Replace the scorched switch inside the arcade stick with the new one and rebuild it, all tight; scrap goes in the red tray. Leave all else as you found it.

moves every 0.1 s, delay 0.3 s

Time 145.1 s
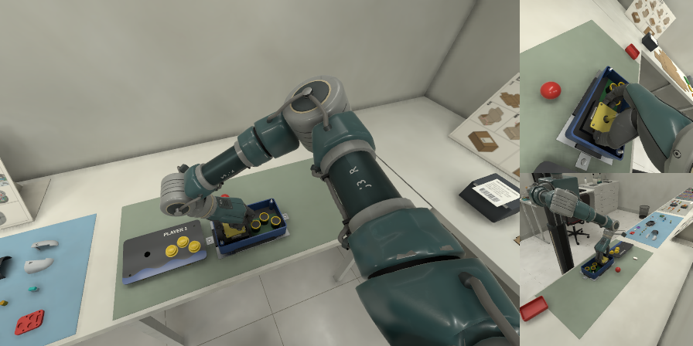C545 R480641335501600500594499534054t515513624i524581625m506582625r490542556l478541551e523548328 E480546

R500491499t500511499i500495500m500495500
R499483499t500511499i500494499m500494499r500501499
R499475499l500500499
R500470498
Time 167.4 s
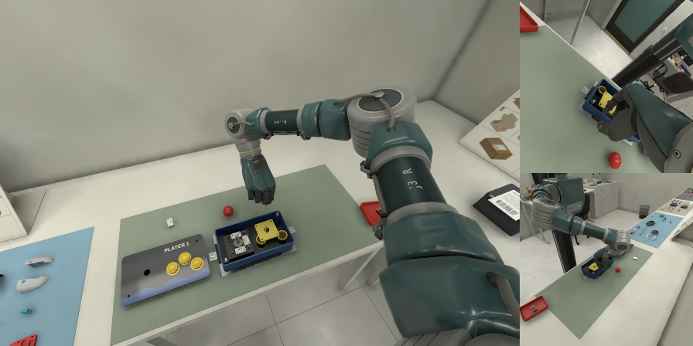C545 R499630349501600499541498409006t515532624i516562625m506544574r490540566l479539560e546553329 E480546

R444510493
R444510492500498501500
R447510492
R459507494
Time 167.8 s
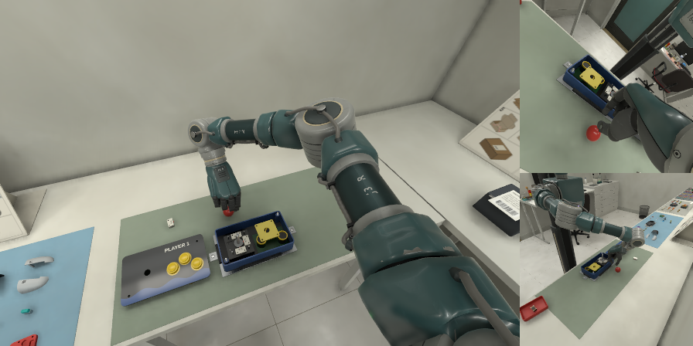C545 R477635346502600498544498410006t515532624i516562625m506544574r490540566l479539560e525559329 E480546

R472505496501499500500
R481503497
R482503497e470515480
R481504498e461518471
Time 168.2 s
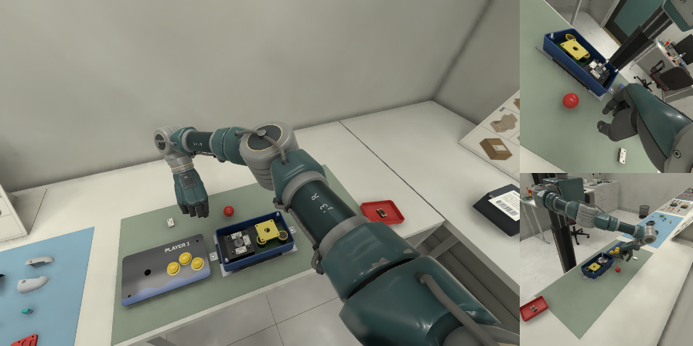C545 R456639344501600498545497411006t515532624i516562625m506544574r490540566l479539560e503566322 E480546

R483503495e457516465
R490500494e471509476
hold
hold
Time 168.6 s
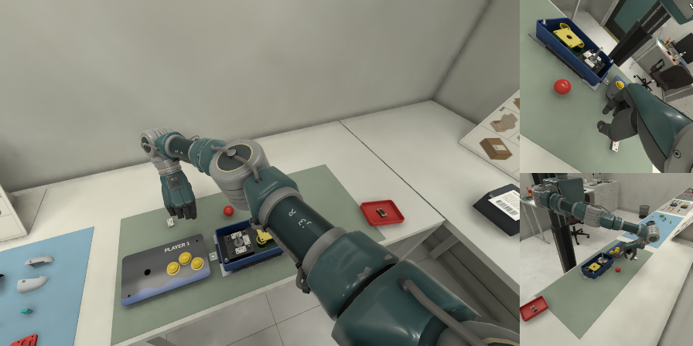C545 R448640344501600498546498411006t515532624i516562625m506544574r490540566l479539560e489571314 E480546

hold
hold
hold
hold
